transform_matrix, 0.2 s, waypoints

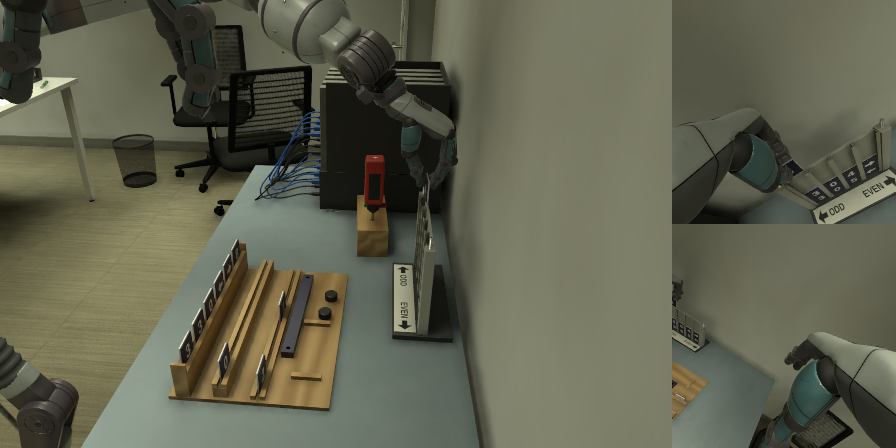R 605 -339 1339, 0 0 -100, 100 0 0, 119, tips 21 -14 152, 30 130 154, 6 130 155. L 905 248 1023, 5 0 -100, -100 1 -5, 0, tips 21 -48 153, 30 -68 154, 6 -68 154. Base. Camera 808 -720 1433, -7 88 -47, 100 8 0
right matrix: 0.000 1.000 -0.001 0.605 1.000 0.000 -0.003 -0.339 -0.003 -0.001 -1.000 1.339; gripper: 0.119; thumb: 0.021 -0.014 0.152; index: 0.030 0.130 0.154; middle: 0.006 0.130 0.155
left matrix: -0.013 -0.999 0.047 0.905 -1.000 0.013 0.000 0.248 -0.001 -0.047 -0.999 1.023; gripper: 0.000; thumb: 0.021 -0.048 0.153; index: 0.030 -0.068 0.154; middle: 0.006 -0.068 0.154
base: 0.000 0.000 0.000

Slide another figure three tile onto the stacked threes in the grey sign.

right matrix: 0.000 1.000 0.000 0.605 1.000 0.000 0.000 -0.339 0.000 0.000 -1.000 1.340
left matrix: -0.035 -0.999 0.039 0.904 -0.999 0.034 -0.012 0.249 0.011 -0.040 -0.999 1.020; thumb: 0.023 -0.062 0.148; index: 0.030 -0.060 0.151; middle: 0.006 -0.064 0.153
base: -0.001 0.000 0.001
